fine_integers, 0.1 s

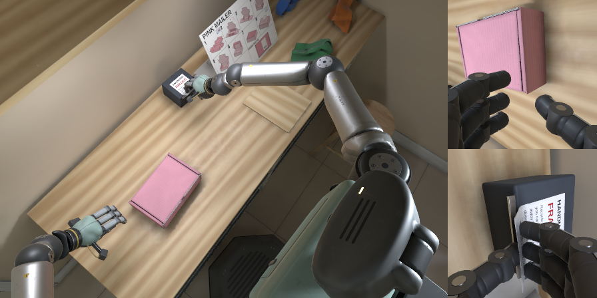R 758 -327 918, 65 0 -76, 76 0 65, 0, tips 0 -7 145, 23 6 146, 0 6 147, -23 6 146. L 558 236 993, -5 -64 -76, 5 76 -65, 24, tips 0 22 145, 23 -20 146, 0 -20 146, -23 -20 146. Base. Camera 214 185 1999, 23 -33 -91, -75 -66 5
75769,-32691,91779,18162,18090,6636,0,0,-715,14480,2303,591,14557,0,621,14719,-2303,624,14573,55846,23602,99283,-1037,-29252,10712,2405,0,2171,14473,2303,-1988,14634,0,-2004,14618,-2303,-1996,14644,0,0,0

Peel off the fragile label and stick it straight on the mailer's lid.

76162,-32688,92733,18169,18094,6635,0,0,199,14046,2303,266,14421,0,-191,14384,-2303,278,14427,55852,23616,99291,-1038,-29255,10722,2528,0,2232,14455,2303,-2024,14644,0,-2096,14628,-2303,-2014,14654,-4,8,-1
